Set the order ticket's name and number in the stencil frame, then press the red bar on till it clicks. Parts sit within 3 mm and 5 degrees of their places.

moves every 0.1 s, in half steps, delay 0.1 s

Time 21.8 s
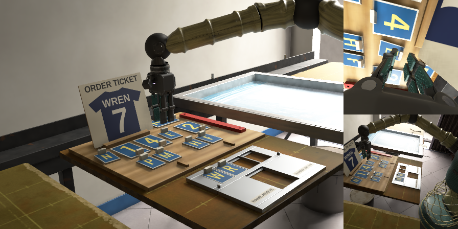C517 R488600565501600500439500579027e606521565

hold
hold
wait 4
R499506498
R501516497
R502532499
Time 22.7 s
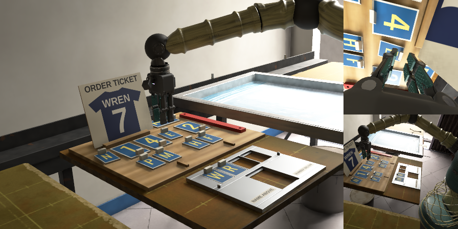C517 R488602564500600500439500579027e606521565

R503540501
R502534499
R500520500501500502473
R500508500
hold
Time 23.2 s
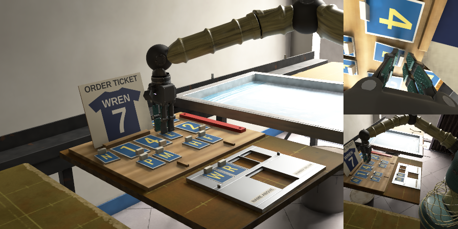C517 R488609565500600500439500579009e606525566

hold
hold
R499494498
R501486497
R503468495
R508454491
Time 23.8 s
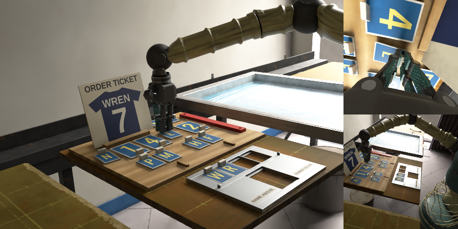C517 R488607564500600500439500579009e606523566

R521456474499500498500
R536466455499498496500
R553482437501496496500
R565492422500496494500
R572498412500496494500
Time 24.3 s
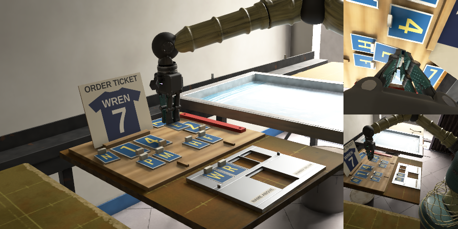C517 R498599553502600501438500578009e615515568

R576500408500496494500
R576500408498496494500
R576498408498496492500
R576498408499494492500
R575498407500494494500
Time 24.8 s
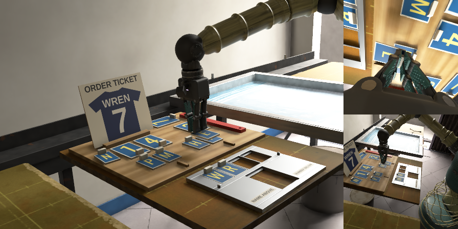C517 R519599529506600502435503576009e624508569

R572500410498496494500
R567504420498496494500
R551516437
R535528453499498496500
R521536472
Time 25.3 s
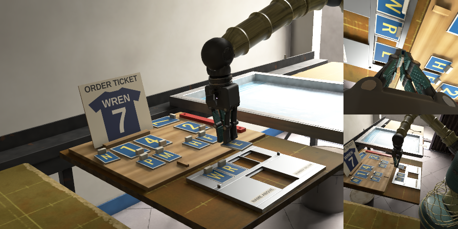C517 R536601508510599502432505573009e626505568

R509536489499500498500
R503522497
R500508500
R500502500
hold
